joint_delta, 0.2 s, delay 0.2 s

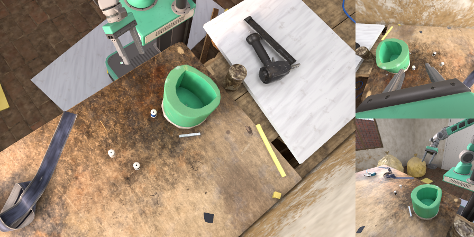R joints -20 -18 8 128 -47 33 132, 314 323 350, 3 67 -75, 96 18 20, 66. Torso joints 536. Camera 605 836 1323, -26 -21 -94, -79 61 8

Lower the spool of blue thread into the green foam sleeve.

R381602562469651406475482
